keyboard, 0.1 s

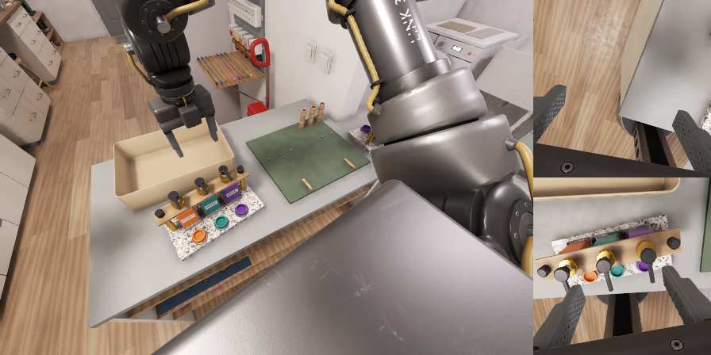R -167 321 347, 0 100 0, 80 0 60, 80. L -560 336 117, 0 100 0, 83 0 56, 110. Base. Head -34 53. Camera 604, 0 80 60, 100 0 0

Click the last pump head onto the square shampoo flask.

esc
